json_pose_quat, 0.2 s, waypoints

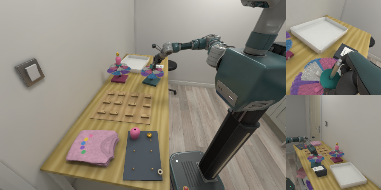R 311 -606 164, 38 0 -92, -9 -100 -4, 32, tips 15 14 124, 16 78 125, 6 45 63, -10 43 56, -22 41 51. Base. Camera 526 435 634, -10 -79 -60, -99 11 2
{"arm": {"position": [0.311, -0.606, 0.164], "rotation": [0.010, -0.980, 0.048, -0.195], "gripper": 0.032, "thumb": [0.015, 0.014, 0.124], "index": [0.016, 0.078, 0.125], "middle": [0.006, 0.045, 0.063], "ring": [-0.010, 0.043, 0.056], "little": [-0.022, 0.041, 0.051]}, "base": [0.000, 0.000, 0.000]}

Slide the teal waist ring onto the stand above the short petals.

{"arm": {"position": [0.311, -0.606, 0.165], "rotation": [0.007, -0.980, 0.047, -0.194], "gripper": 0.033, "thumb": [0.015, 0.013, 0.124], "index": [0.015, 0.080, 0.125], "middle": [0.006, 0.045, 0.064], "little": [-0.021, 0.040, 0.053]}}
